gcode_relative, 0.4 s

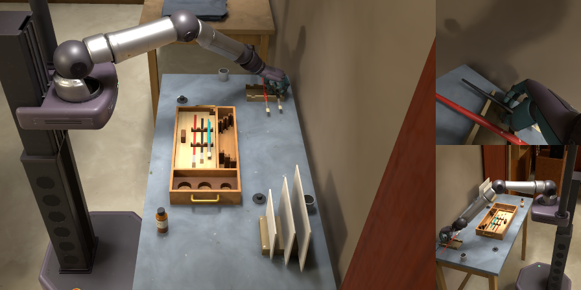R 737 357 30, 22 0 -98, 98 0 22, 22, tips 15 29 124, 23 65 125, 6 66 125, -10 40 66, -21 39 60. Base. Camera 446 -1165 1108, 3 74 -67, 100 -2 2

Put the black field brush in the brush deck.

G91 G1 X0.0 Y0.0 Z0.0 A0.0 B0.0 C0.0 S11.9
M100 (thumb) -0.2 3.9 0.0
M100 (index) 0.0 -5.7 0.1
M100 (middle) 0.0 -6.0 0.1
